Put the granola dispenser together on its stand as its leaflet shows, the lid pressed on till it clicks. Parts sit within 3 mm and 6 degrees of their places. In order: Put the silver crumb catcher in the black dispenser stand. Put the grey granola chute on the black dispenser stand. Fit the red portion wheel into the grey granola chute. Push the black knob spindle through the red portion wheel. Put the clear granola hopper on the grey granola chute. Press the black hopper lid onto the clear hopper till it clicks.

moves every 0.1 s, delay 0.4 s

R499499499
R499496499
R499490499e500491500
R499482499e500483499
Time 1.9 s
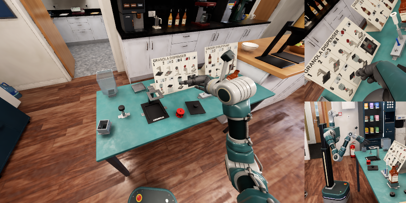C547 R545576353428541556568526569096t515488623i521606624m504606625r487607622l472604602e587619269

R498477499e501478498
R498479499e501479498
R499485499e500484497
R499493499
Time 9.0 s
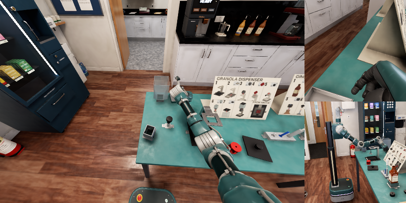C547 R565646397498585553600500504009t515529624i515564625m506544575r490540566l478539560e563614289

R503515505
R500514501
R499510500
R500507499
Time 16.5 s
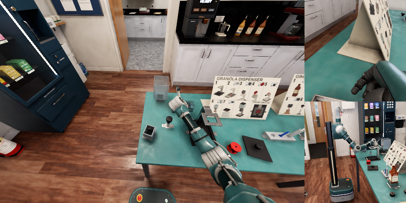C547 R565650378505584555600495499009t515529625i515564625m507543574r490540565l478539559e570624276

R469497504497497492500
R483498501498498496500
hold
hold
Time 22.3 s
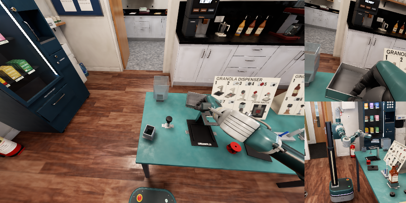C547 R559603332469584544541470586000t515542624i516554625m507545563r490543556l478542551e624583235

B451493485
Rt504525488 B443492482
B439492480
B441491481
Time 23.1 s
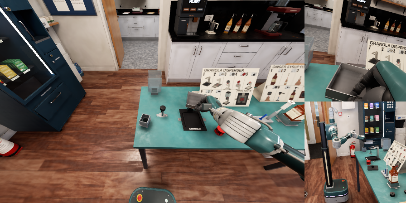C547 R559602332469584544541470586000t515542624i516554625m507545563r490543556l478542551e625582234

hold
hold
hold
R499499498
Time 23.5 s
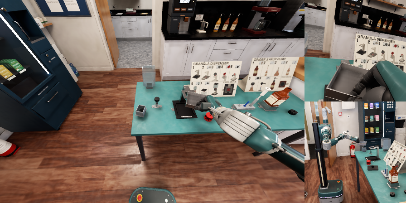C547 R559602333469584544541470586000t515542624i516554625m507545563r490543556l478542551e624583236

hold
hold
hold
hold
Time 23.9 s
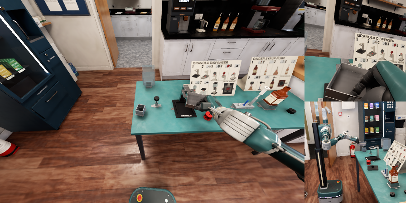C547 R559603332469584544541470586000t515542624i516554625m507545563r490543556l478542551e624583234

R501512500500497500500
R504525500501493499500
R507539500501491499500
R508546500501489499500
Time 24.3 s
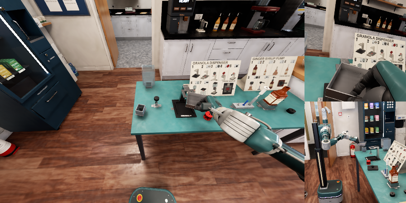C547 R559603332469584544541470586000t515542624i516554625m507545563r490543556l478542551e624582235

R508552501501489500500
R508552501501490500500
R508552500500491499500
R509550501501491499500
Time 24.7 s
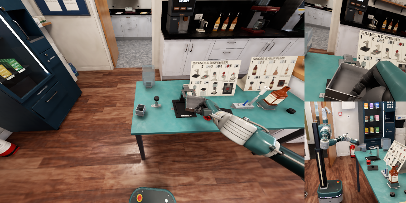C547 R560612333466584542534469589000t515542624i516554625m507545563r490543556l478542551e626579230

R508548502501490499500
R507544503501490499500
R504531504501493499500
R501519503501496500500
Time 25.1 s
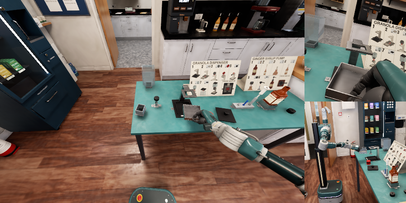C547 R564633333461584537520469593000t515542624i516554625m507545563r490543556l478542551e624583227

R499508502
Rt505524489
hold
hold
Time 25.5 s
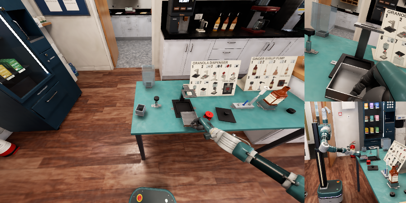C547 R567651334457584532508468594000t515542624i516554625m507545563r490543556l478542551e622590228

R499501502
R499503505
R498504509
R498504511501500500500
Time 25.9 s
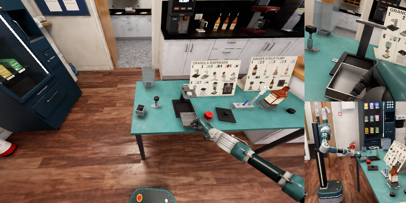C547 R567654335456584532507467594000t516542624i516554625m507545563r490543556l478542551e622592229

R498502514
R499500515
R499499517
R498499519
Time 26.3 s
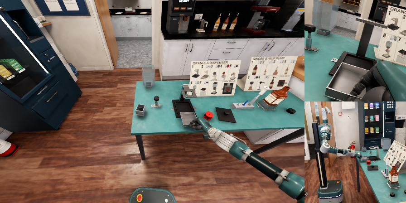C547 R567655337457584532507468594000t516542624i516554625m507545563r490543556l478542551e621593231

R498499523
R499499527
R499499530
R499498530
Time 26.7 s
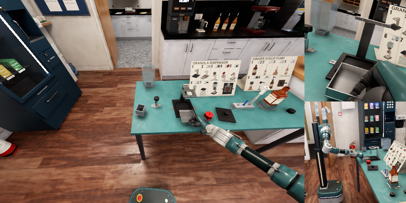C547 R566656344456584532507467594000t516542624i516554625m507545563r490543556l478542551e620594236

R498498527
R498498523501501500500
R498499517
R499499511
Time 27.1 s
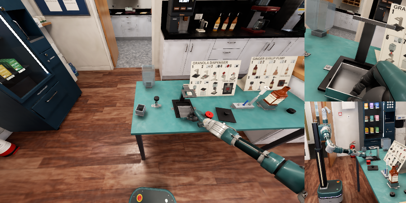C547 R566656354456584532507467594000t516542624i516554625m507545563r490543556l478542551e618595247

R499499507
R499499505
hold
hold
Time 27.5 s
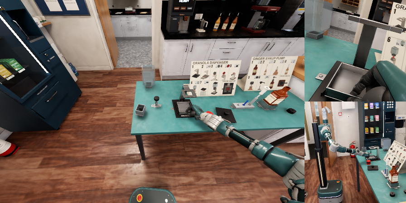C547 R565656364456584533507467594000t516542624i516554625m507545563r490543556l478542551e615594255

R499499500500500500500t502519492i504479490
Rt501507498i501493497
Rt500499500i500501500
Rt500499500
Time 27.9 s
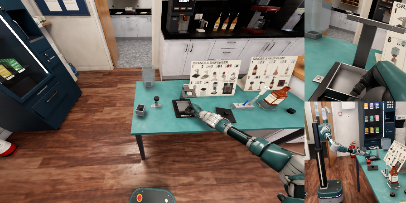C547 R565657367456584533507467594000t516542624i516554625m507545563r490543556l478542551e614594258

Rt501499500i500502500
Rt501499499i500502500
Rt500495499i499506500m500500502r500499502l500499501
Rt500492499i499506500m500499505r500497503
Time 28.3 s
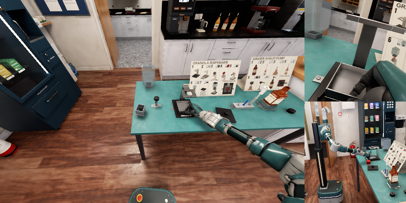C547 R565657367456584533507467594000t515540625i516555625m507545563r490543556l478542551e614593258

Rm500499504r500498506l500499504
Rt500497500m500498505l501498505
R499499499m500498504r500500503l501499506
R499495499m499499504r500500502
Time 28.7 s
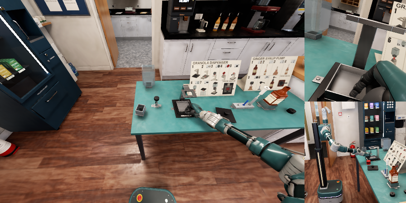C547 R565656367456584533507467594000t516537624i516557625m507545564r490542556l478542551e614594258

R499490498r500500502l500500503
R501484495m500501502r500500502
R505480492m500501502r500500502
R512479484r500500502
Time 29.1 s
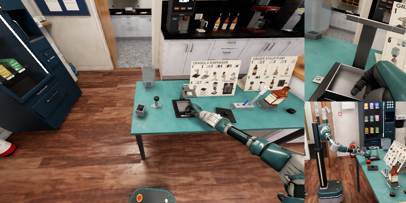C547 R565656367456584533507467594006t515531624i515562625m507542570r490540562l478539556e614594258

R516481478m500501502
R515484478
R511488483
R505494491
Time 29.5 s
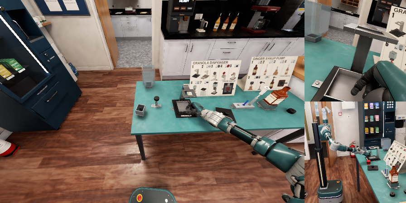C547 R566651366456584533507467594006t515531624i515562625m506543573r490540564l478539559e617590256

hold
hold
R499499499
R497499498
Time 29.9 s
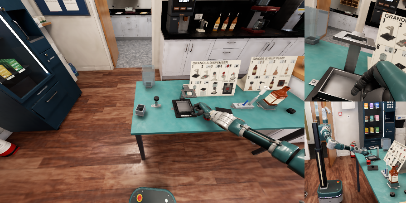C547 R573644358457584533507467594007t515531624i515562625m507544575r490540566l478539559e622582249

R490497495498501502500
R480495491495502505500e501497500
R470491488493503507500e501497500
R464490486491504508500
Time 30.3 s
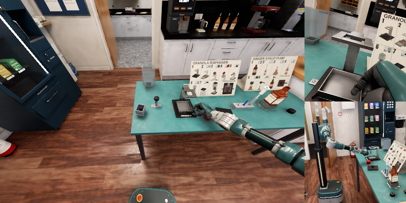C547 R573644358456584533507467594007t515531624i515562625m507544575r490540566l478539559e622581248

R460490484490504509500
R461490484490504509500
R468491487492503507500
R476494490494502505500
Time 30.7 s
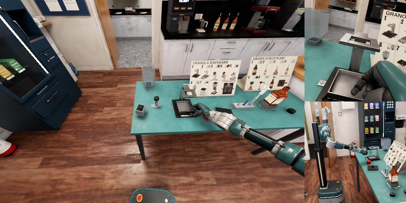C547 R566642355452583529512473596007t515531624i515562625m507544575r490540566l478539559e622581248

R487497495
R495499497499501501500
hold
hold
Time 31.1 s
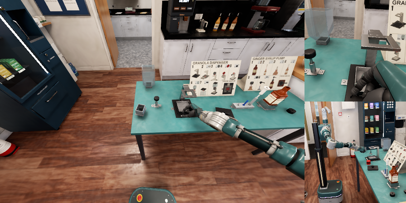C547 R552638349444580521519488597007t515531624i515562625m507544575r490540566l478539559e622583250

B500501500
B500507500
B500520500
B500535500
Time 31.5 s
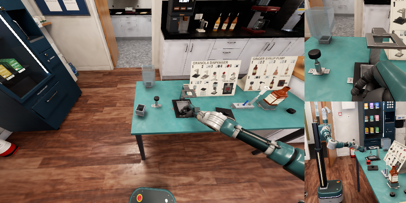C547 R549637347442579520521491597007t515531624i515562625m507544575r490540566l478539559e621584250

B499549500
B499558500
R498499499 B498563500
B499564500
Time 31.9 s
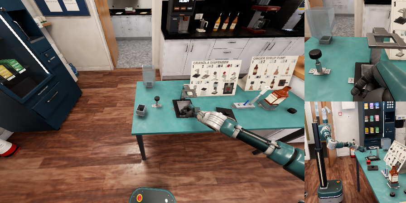C547 R548638347442579520521491597007t515531624i515562625m507544575r490540566l478539559e620584250

B499562500
B499555500
B499545500
B499532500
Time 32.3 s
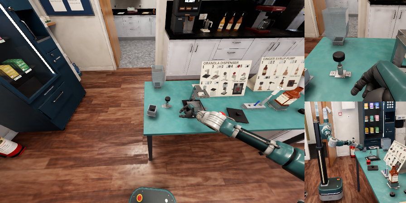C547 R548637347443579520521491597007t515531624i515562625m507544575r490540566l478539559e621584250

B500517500
hold
hold
hold
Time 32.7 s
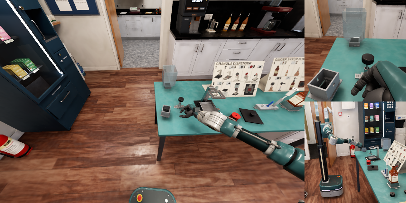C547 R549637347443579520521491597007t515531624i515562625m507544575r490540566l478539559e623584250

hold
hold
hold
hold
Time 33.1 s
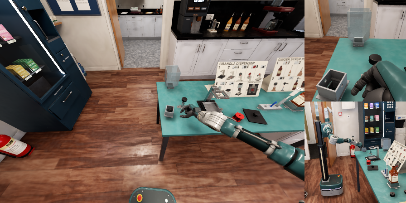C547 R549637347442579520521491597007t515531624i515562625m507544575r490540566l478539559e622584250

hold
hold
Rt499496502i500507502m499500504
Rt499483503i501520503m499502520
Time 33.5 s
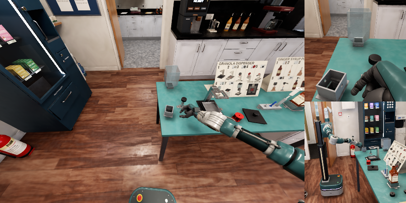C547 R548637347443579520521491597007t515531624i515562625m507544575r490540566l478539559e621584250

Rt500468501i503532501m498523541
Rt501464497i506533497m498555544
Rt501473496i506524496m501554528
Ri505513497m502537508
Rm502517500
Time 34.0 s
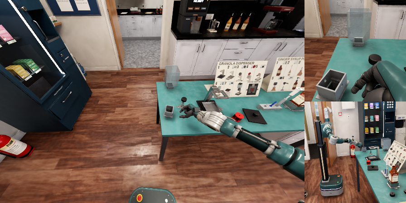C547 R549637347442579520521491597016t514525626i515570628m506543581r490540566l478539559e621584250

hold
hold
R493498508499500501500t500508501i501497501m500496500
R487497518497501502500t500509501i501495501m500495500
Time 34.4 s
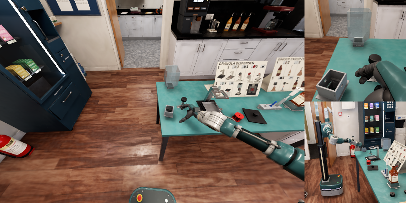C547 R549637347442579520521491597096t515490623i522605624m506598625r490540566l478539559e621584250

R481496529496501504500m500495500
R479495533496502505500i500494500m500495500
R481495529496502504500t500504501i500498501m500498501
R486495521497501503500t500510501i499495501m500495500r500500499l501500499
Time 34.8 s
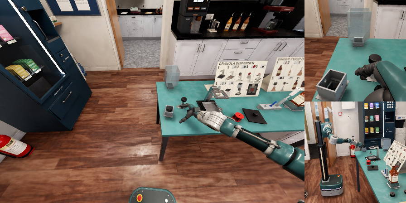C547 R548637348442579520521492597096t515490623i523606624m506605625r490540566l478539559e621584251

R493497510t499500500i500498500m500498500r500500501l501500501
R497498503t500497500
Ri500500499r500500501l500500501
hold
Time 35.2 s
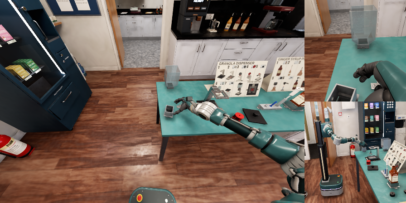C547 R540636360438577516523499597086t515498624i524599625m506599625r490540566l478539559e615588263

R498501499
R495506500
R491512500
R488518501
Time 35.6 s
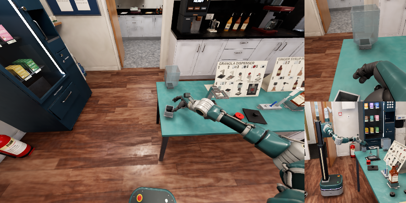C547 R539635363437576515524500597083t515498625i524596626m506596625r490540566l479539560e613588266

R488521501499500499500
R491520501
R494517500e494507504
R497514500e496505502
